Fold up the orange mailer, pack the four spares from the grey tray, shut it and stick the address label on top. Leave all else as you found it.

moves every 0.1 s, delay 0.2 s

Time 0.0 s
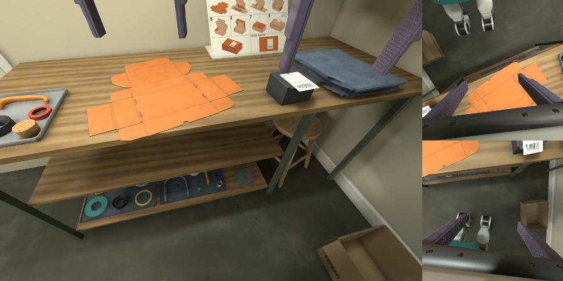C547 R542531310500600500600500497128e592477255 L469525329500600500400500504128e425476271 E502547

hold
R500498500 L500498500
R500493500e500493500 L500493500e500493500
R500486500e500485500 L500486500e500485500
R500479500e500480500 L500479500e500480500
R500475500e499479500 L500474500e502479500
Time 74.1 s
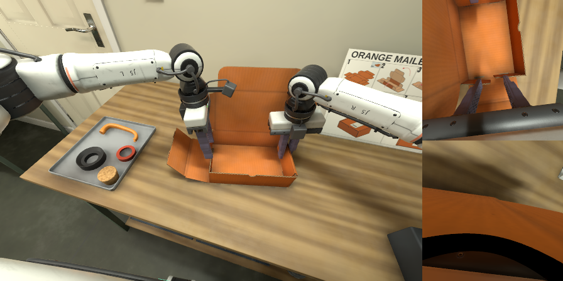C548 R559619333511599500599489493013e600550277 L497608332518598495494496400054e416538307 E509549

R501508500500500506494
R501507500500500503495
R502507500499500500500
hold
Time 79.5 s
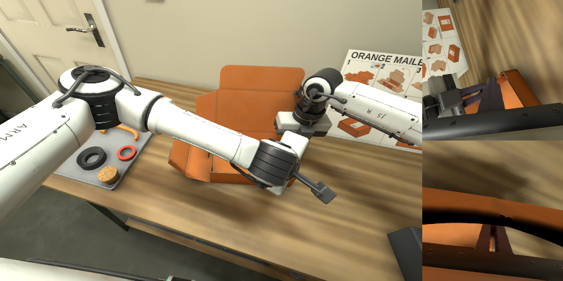C548 R559620333500600501600500494010e605551274 L558606317554570546460570441000e452544309 E509549

hold
hold
hold
hold
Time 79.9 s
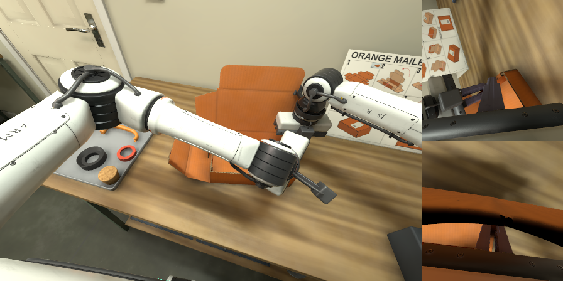C548 R559620333500600501600500494010e605551274 L558606317554570546460570441000e452544309 E509549

L497507502
L492486502
L479470502498501505500
L464462502499505505510
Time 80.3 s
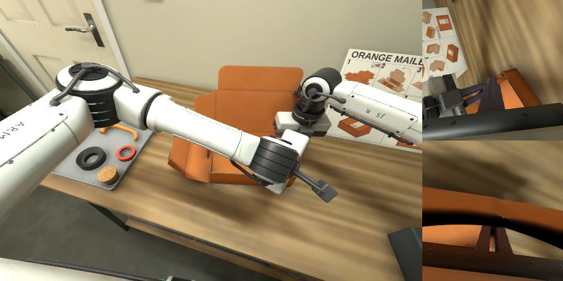C548 R558620333501600501600499494010e604551273 L557605317553572545458568439000e451543308 E509549

L450475508497512511508
L441488515496519516512
L437494518495523519500
L435495518495524519508
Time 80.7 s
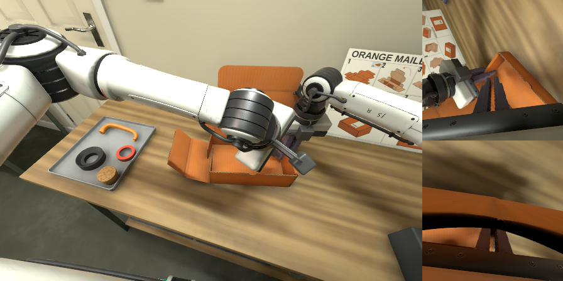C548 R558620333500600501600500494009e604551273 L539593319548580536443560443010e437531310 E509549

L434495518495524519500
L433496519495524520510
L433496520495524520500
L433495520495523520506
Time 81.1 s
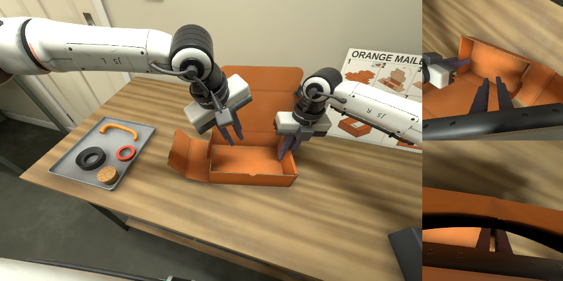C548 R558620333500600501600500494009e604551273 L511590327533593517413537466024e416524306 E509549

L432496519495522519500e489492494
L433498517496520517500e487492493
L435504514497514512500
L439510510498508508500
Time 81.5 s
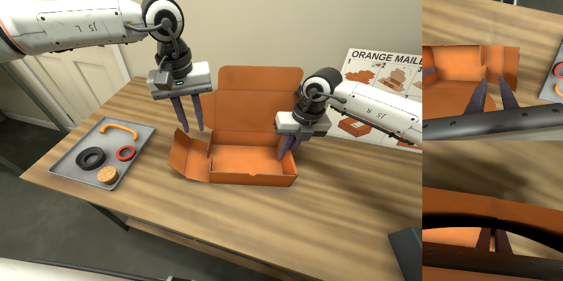C548 R558620333500600501600500494009e604551273 L483589336510600503401510496030e409522303 E509549

L450519506
L463526503500501502500
L480534502
L493540501
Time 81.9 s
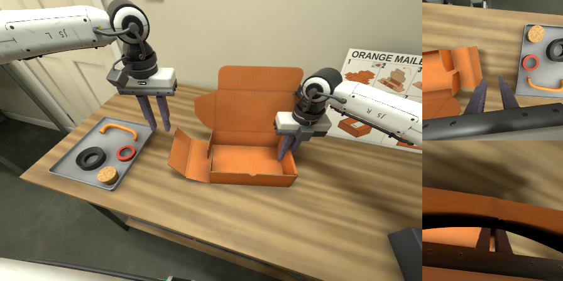C548 R558621333500600501600500494009e604551273 L459594339501600500400501507030e398524298 E509549

L500543500
L501541500e503512503
L501526500e502508502
Le501504501
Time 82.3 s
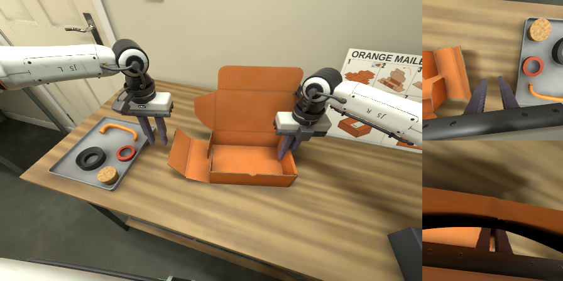C548 R558621333500600501600500494009e604551273 L456611340500600500400500507030e395531297 E509549

hold
hold
hold
hold
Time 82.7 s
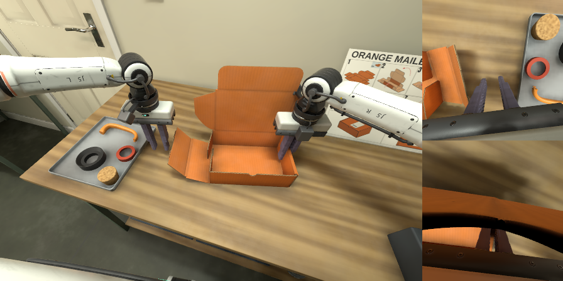C548 R558621333500600501600500494009e604551273 L456616340500600500400500507030e396533298 E509549

hold
L500500500
hold
L500500500
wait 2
L518499498500500500538
L535496496500499500500
L538486496
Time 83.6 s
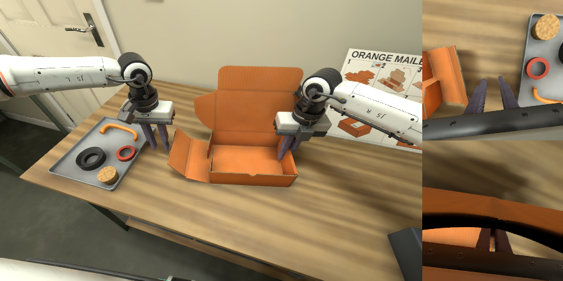C548 R558621333500600501600500494009e604551273 L457615340500600500400500507030e396533298 E509549

L533477498
L530473499
L530474498e524484508
L533477499
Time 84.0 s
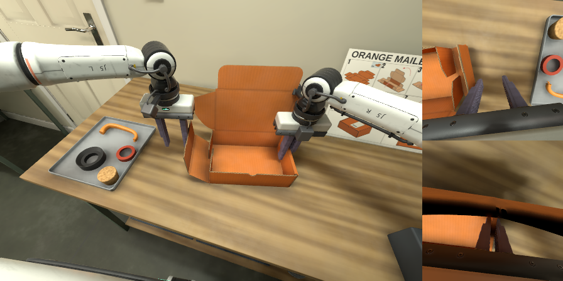C548 R558621333500600501600500494009e604551273 L472608338500600500400500506059e405531303 E509549

L535482499
L536490499
L534497498
L531504498
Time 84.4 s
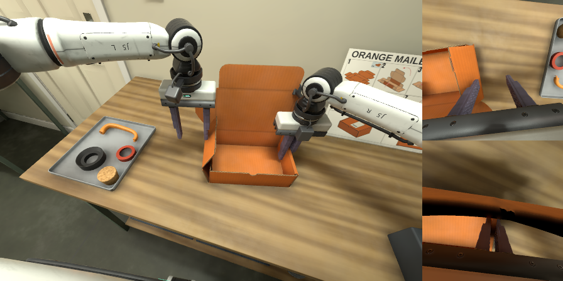C548 R558621333500600501600500494009e604551273 L486599337500600500400500506068e417526306 E509549

L526510499
L519517500
L513522500500500499490
L509522500500500500500
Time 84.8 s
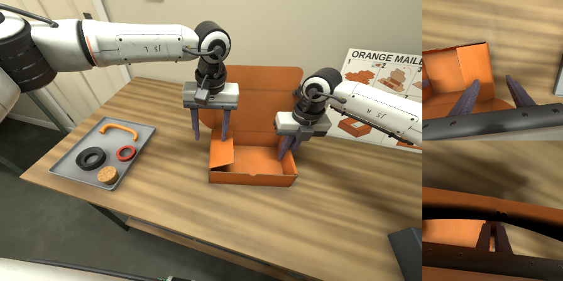C548 R558621333500600501600500494009e604551273 L499601336499600500400499506068e429526309 E509549

L506521500500500501484
L503521500500500503500
L499521500501500505481
L498519500501500507500
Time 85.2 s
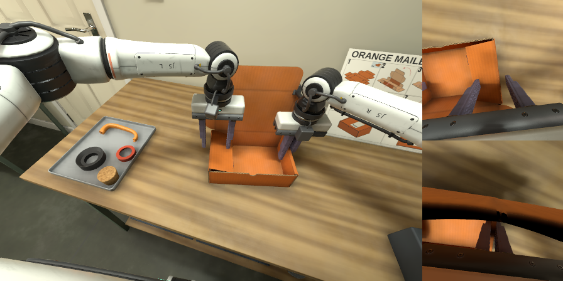C548 R558621333500600501600500494009e604551273 L502610336499600500400499506054e433531310 E509549

L496517500500500509482
L495513501500500509500
L496510501501500507490
L493510501500500506490
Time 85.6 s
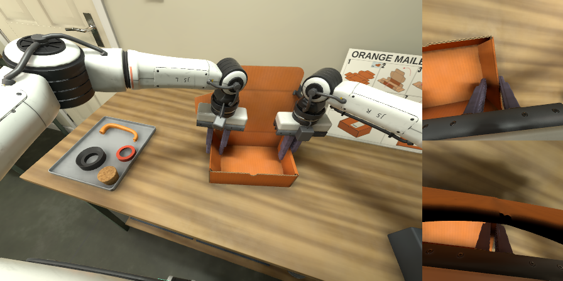C548 R559621333501600500600499494010e604551273 L501617336488599501401488506031e440534310 E509549

L492510501500500505490
L493508500500500504490
L496507500500500503490
L497506500500500502490
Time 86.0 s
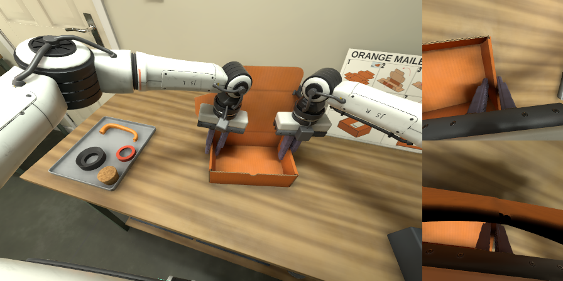C548 R559621333501600501600499494009e604551273 L499618337481598501402481506021e443534310 E509549

L497506500500499501490
L498507500500499499490
L499507500500500496500
L499508500499500494491
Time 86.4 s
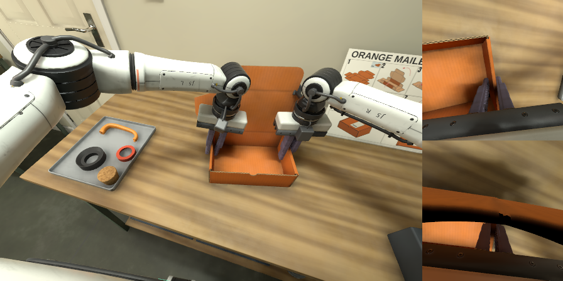C548 R559621333501600501600499494009e604551273 L498618337483599501402483506018e442534310 E509549

L499508500499500493492
L500508500499500494493
L500508500499499495494
L499508500500500498495
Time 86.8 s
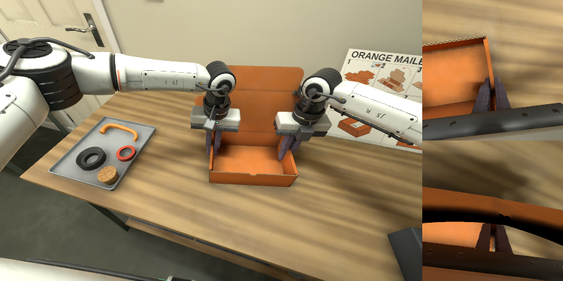C548 R559621333501600501600499494009e604551273 L499619337496600500400496506010e434535310 E509549

L499508500500500500500
hold
hold
hold
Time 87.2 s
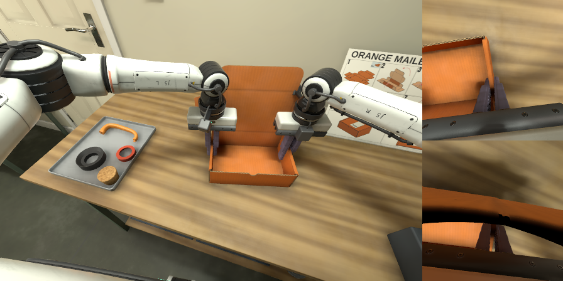C548 R559621333501600501600499494009e604551273 L499619337500600500400500506008e430536310 E509549

R500502500500500501517
hold
hold
hold
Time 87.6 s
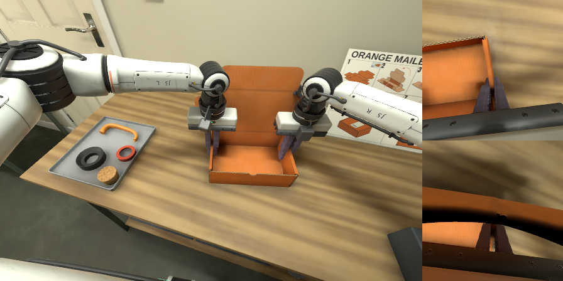C548 R559621333500600501600500494009e604551273 L499619337500600500400500506008e431536310 E509549

hold
hold
hold
hold
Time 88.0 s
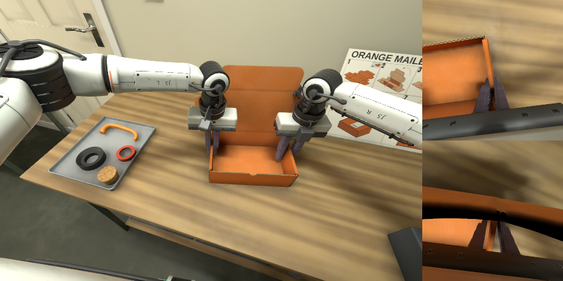C548 R559621333500600501600500494026e605551273 L499619337500600500400500506008e431536310 E509549

R500495501
R500487501
R500476501
R499465501
R493462499500504503497
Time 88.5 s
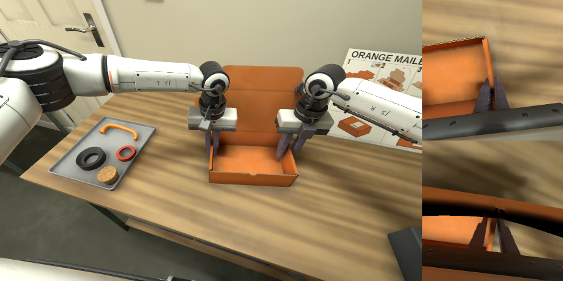C548 R559617333500600501600500494026e605550273 L499619337500600500400500506008e431536310 E509549

R485467495502509507496
R475477491504515512500
R465487487506521517500
R460492485507525521497
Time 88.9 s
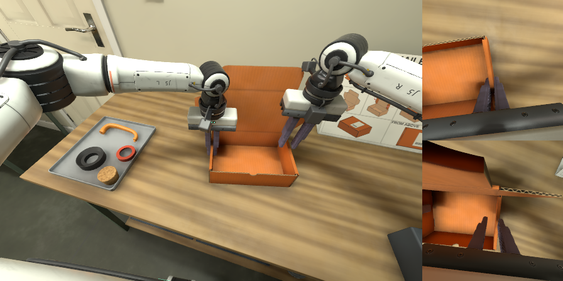C548 R554602331493600504599508485023e607544273 L499619337500600500400500506008e431536310 E509549

R459493484507527522500
R460493485507527521497
R460493486507526521500
R460493487507525521497
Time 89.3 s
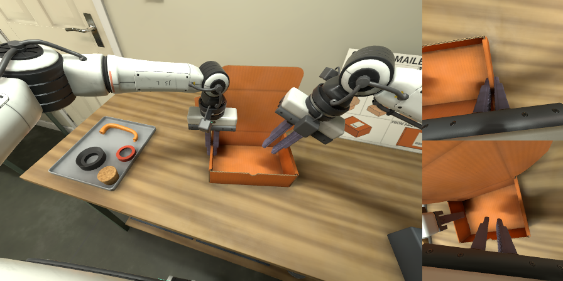C548 R537598324469592522580538453016e614549264 L499619337500600500400500506008e431536310 E509549

R460495489506523519500
R459499493505518515497
R457505498503512510500
R456511503501507506497
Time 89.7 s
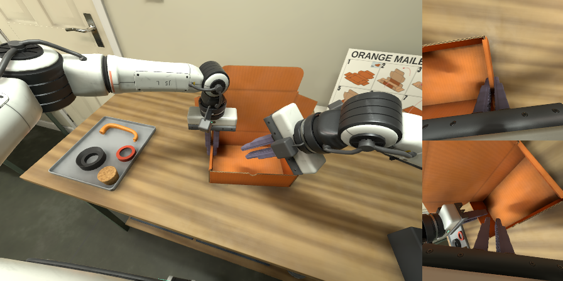C548 R519595319457578545545562436010e617556259 L499619337500600500400500506008e431536310 E509549

R458515507
R467516507500500501497
R482515504
R494511502
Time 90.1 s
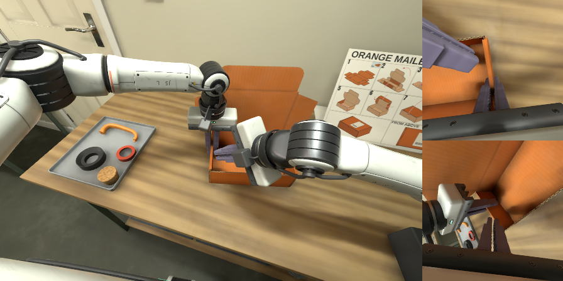C548 R501599320455574550535566434000e604565268 L499619337500600500400500506008e431536310 E509549

R499506501
R500502501500500500500
hold
hold
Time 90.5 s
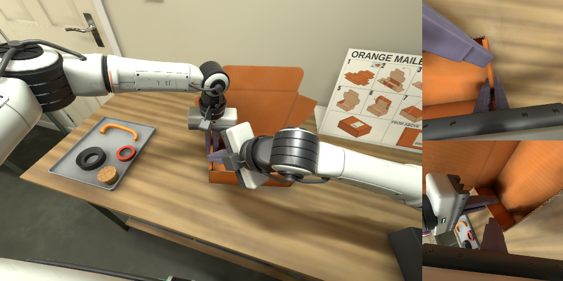C548 R498603321455574551535567434000e600568270 L499619337500600500400500506008e431536310 E509549

R500504500 L499507500500500500508
R500507500
R500508501
R500508502
R500511502 L499507500500500500508
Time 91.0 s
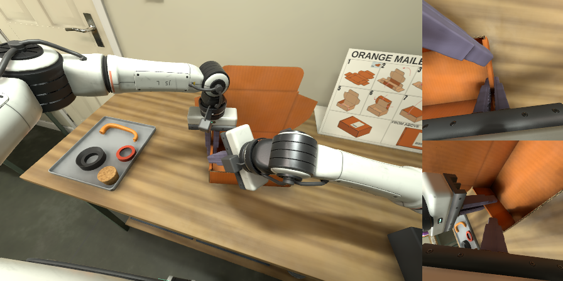C548 R498605320455573551534567434000e600569270 L499619337500600500400500506008e431536310 E509549

R501514502 L499506500
R501516501
R501518501
R501521502
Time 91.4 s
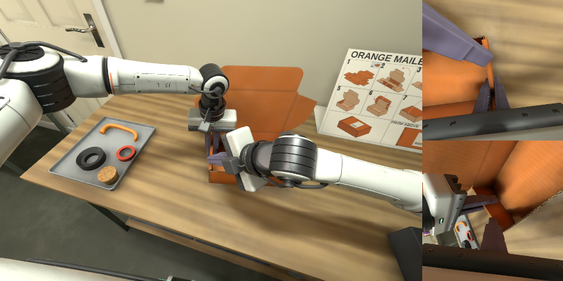C548 R498605321454572551534568435000e601570269 L499620337500600501400500506009e430537310 E509549

R501523502
R501526502
R501529502
hold
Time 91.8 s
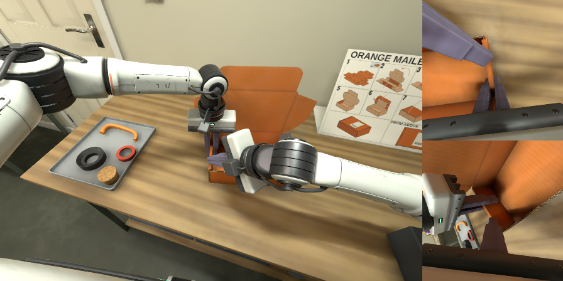C548 R497606321453571553533569436000e601571268 L499621337500600501400500506010e430537310 E509549

hold
L500501500499500501500
hold
hold
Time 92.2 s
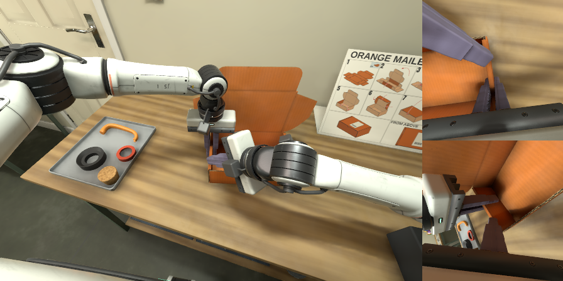C548 R497606321452570553533570437000e601572267 L498621337501600501400501506010e430537310 E509549

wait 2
R505508501 L500501500499500501514
R511489500
R527476496
R543469492499501498506 L499499501
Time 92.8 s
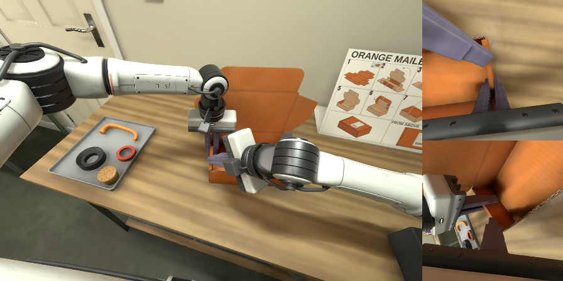C548 R498605320453572551534568435000e602570267 L499621336500600500400500506010e430537309 E509549

R552471492496503497500e537469477 L501490500
R554473497492506496515e530466480 L500480499
R556475504486512494500 L498466497
R558475509481516491512 L494457495500498500540
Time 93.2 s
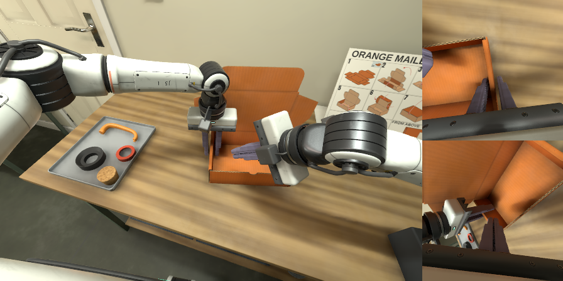C548 R517593317458576549534563430012e613560261 L499618336500600500400500506024e430536309 E509549

R559474512477519489500 L480462494500493500540e477476494
R558473514475520489511 L463474494499488500540
R555473514476520489500 L447488494499482500540
R551474515478518489506e483461519 L438498496499477500540e470499492
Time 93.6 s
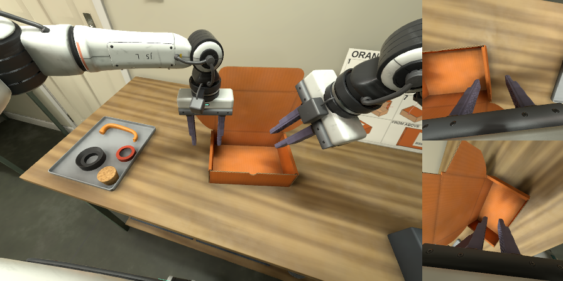C548 R542582321479592532520536409036e617546261 L492602334500600501400500499064e424527308 E509549

R542477519482515491500e482453516 L434504497500472500540
R532479525487512493500e479455514 L433506498500468499525
R520484529492507495500e474465517 L433508499500467500500
R512489534497504497500e472477518 L434510500499467501500
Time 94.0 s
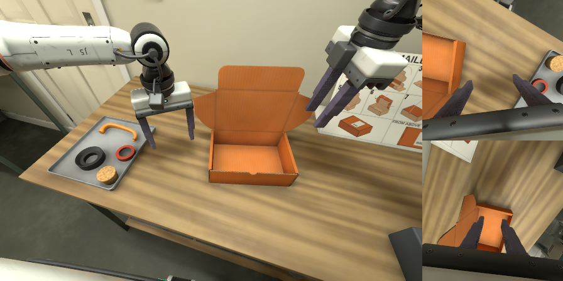C548 R562571329496600505499505400044e610530268 L466601333500600501407501463104e402524300 E509549

R507492538 L435509500499466500500
R503492537501500499500 L434509500500466500500
R500495523 L434508500500467501500
R500499509 L436508500500468501500
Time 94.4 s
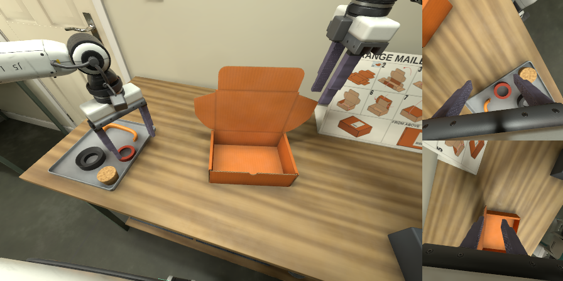C548 R567566343499600499494499400044e598519276 L437604333501600500438501422105e382528286 E509549

L442508500500472501500
L449508500500477501500
L457508500500483501500
L465508499500488501500
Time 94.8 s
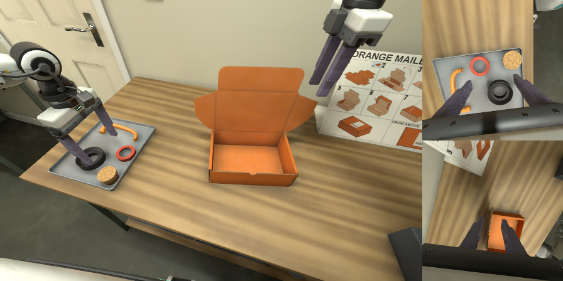C548 R567565347500600500494500400044e593518280 L411608333501600500478500402105e370532271 E509549

R500501500 L478505500500493500500
L490502500
L497501500
L499500500500500501500
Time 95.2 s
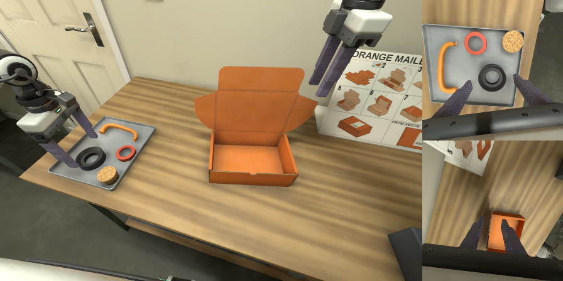C548 R567565347500600500494500400044e593518279 L398611333501600500494500400105e367534265 E509549

L500500500
hold
L501502500
L501513501
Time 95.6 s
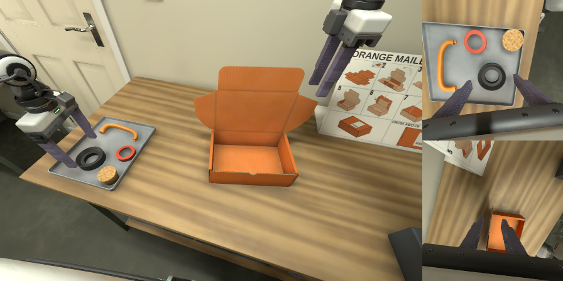C548 R567566347500600500494500400044e593518279 L397611333500600500494500400105e366535264 E509549

L500524501
L500526501
L500521500e503501504
L500514500e501499502
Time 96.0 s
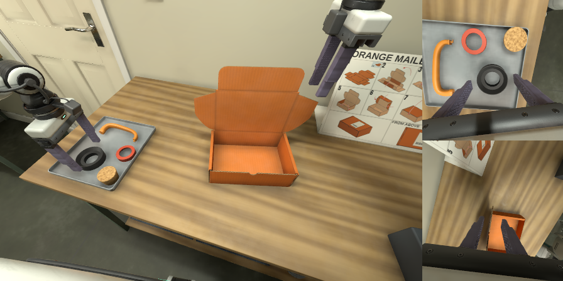C548 R567566347500600500494500400044e593518279 L397617333500600500494500400105e367535265 E509549

L500508501
hold
L500501500
L500500500500500500494
